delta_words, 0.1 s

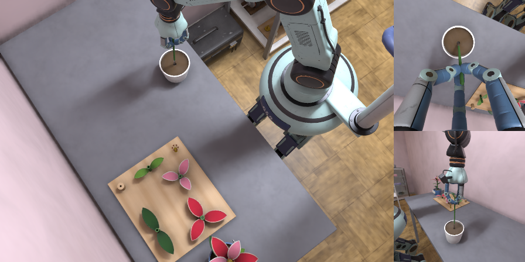R -81 1125 632, -1 100 0, 44 0 -90, 0, tips 0 -5 145, 8 5 146, -8 4 146. Base. Camera 2160, 0 96 29, 100 0 0

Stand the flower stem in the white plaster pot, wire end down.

R left 1 down 7 away 1t500510494i483492490m517493489
